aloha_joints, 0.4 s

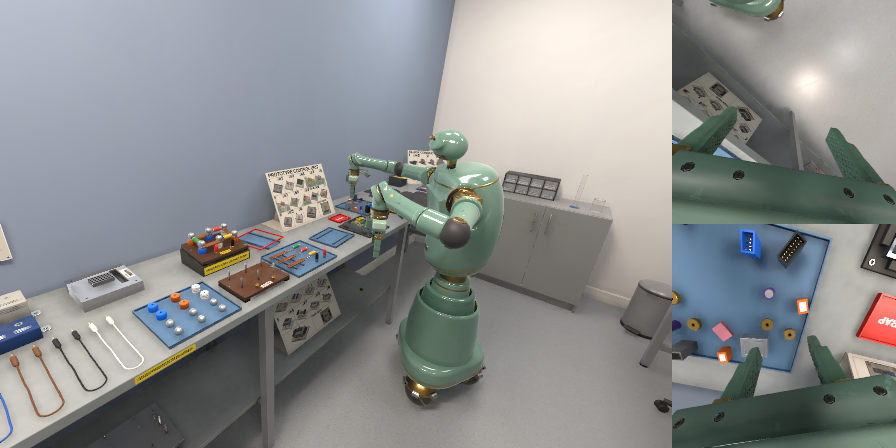R joints 92 65 -69 85 128 -124 67, 538 -448 100, 0 0 -100, 9 100 0, 57. L joints 101 72 -78 121 137 -122 92, 433 331 123, 1 0 -100, -1 100 0, 110. Torso joints 226. Base. Camera 535 1407 627, 4 -93 -37, -100 -7 7
[1.766, 1.255, -1.365, 2.120, 2.383, -2.129, 1.609, 1.00, 1.599, 1.127, -1.207, 1.477, 2.228, -2.168, 1.176, 0.52, 0.226, 0.000, 0.000, 0.000]

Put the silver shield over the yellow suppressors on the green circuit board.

[1.766, 1.255, -1.366, 2.119, 2.383, -2.130, 1.609, 1.00, 1.557, 1.113, -1.190, 1.255, 2.118, -2.073, 1.158, 0.52, 0.226, 0.000, 0.000, 0.000]
